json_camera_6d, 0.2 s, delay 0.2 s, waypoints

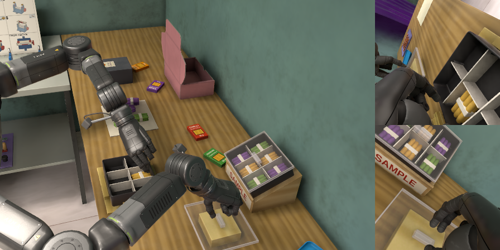R 87 228 1018, -1 81 59, 94 -19 27, 26, tips 15 26 125, 24 67 126, 7 67 125, -10 40 66, -22 39 60. L -130 117 1169, 36 69 63, -32 -54 78, 23, tips 15 -20 124, 15 -73 126, 6 -43 74, -10 -41 66, -21 -40 59. Base. Camera 853, 4 -81 -58
{"right": {"position": [0.087, 0.228, 1.018], "rotation": [-0.328, -0.560, 0.761, 0.945, -0.187, 0.269], "gripper": 0.026, "thumb": [0.015, 0.026, 0.125], "index": [0.024, 0.067, 0.126], "middle": [0.007, 0.067, 0.125], "ring": [-0.010, 0.040, 0.066], "little": [-0.022, 0.039, 0.060]}, "left": {"position": [-0.130, 0.117, 1.169], "rotation": [-0.876, 0.480, -0.035, -0.325, -0.536, 0.779], "gripper": 0.023, "thumb": [0.015, -0.020, 0.124], "index": [0.015, -0.073, 0.126], "middle": [0.006, -0.043, 0.074], "ring": [-0.010, -0.041, 0.066], "little": [-0.021, -0.040, 0.059]}, "base": [0.000, 0.000, 0.000]}

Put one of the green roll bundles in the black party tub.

{"right": {"position": [0.087, 0.228, 1.018], "rotation": [-0.319, -0.565, 0.761, 0.948, -0.180, 0.263], "gripper": 0.026, "thumb": [0.015, 0.026, 0.124], "index": [0.024, 0.068, 0.126], "middle": [0.007, 0.067, 0.125], "ring": [-0.010, 0.041, 0.066], "little": [-0.022, 0.039, 0.060]}, "left": {"position": [-0.140, 0.062, 1.229], "rotation": [-0.911, 0.403, -0.088, -0.314, -0.541, 0.780], "gripper": 0.024, "thumb": [0.016, -0.019, 0.124], "index": [0.015, -0.074, 0.126], "middle": [0.006, -0.043, 0.074], "ring": [-0.010, -0.041, 0.065], "little": [-0.021, -0.039, 0.060]}, "base": [0.000, -0.001, 0.000]}
